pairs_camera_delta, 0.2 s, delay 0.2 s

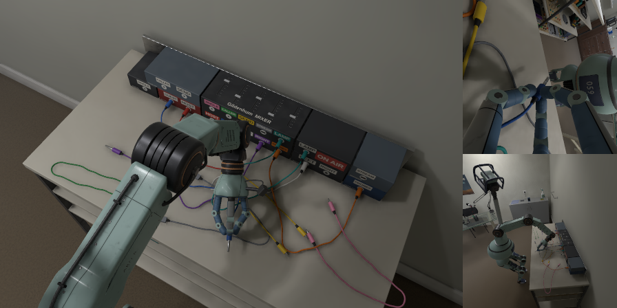R -4 199 1041, -4 100 6, -87 -1 -50, 9, tips 0 -15 146, 8 4 144, -10 9 147. Base. Camera 1046, 2 -52 -86

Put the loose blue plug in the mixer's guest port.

position x=-3 y=-11 z=+0 rotation rx=-1.0 ry=-3.5 rz=-7.0 grip=-9 thumb thumb_x=+0 thumb_y=+7 thumb_z=-3 index index_x=-4 index_y=-2 index_z=-2 middle middle_x=+9 middle_y=-8 middle_z=-5 | base forward=+0 left=+0 turn_left=+0.0
